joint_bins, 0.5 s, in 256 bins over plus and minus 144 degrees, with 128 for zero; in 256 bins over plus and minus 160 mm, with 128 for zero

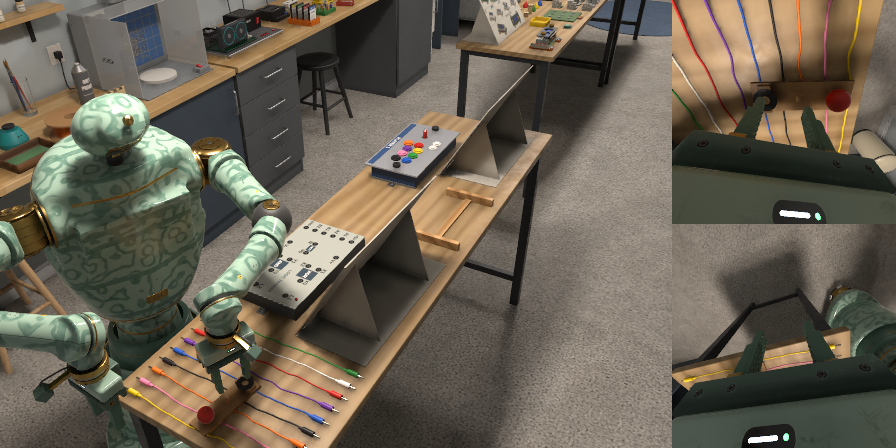R joints 119 47 -107 99 -111 99 -87, 545 -254 92, 0 0 -100, -96 -28 0, 53. L joints 100 1 -87 61 121 -110 94, 590 -14 55, -1 0 -100, -2 -100 0, 52. Torso joints 208. Base. Camera 1447 -353 1035, -67 49 -56, 62 79 -5

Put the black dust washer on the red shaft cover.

128 128 128 128 128 128 128 122 128 133 128 134 129 128 129 120 128 128 128 128
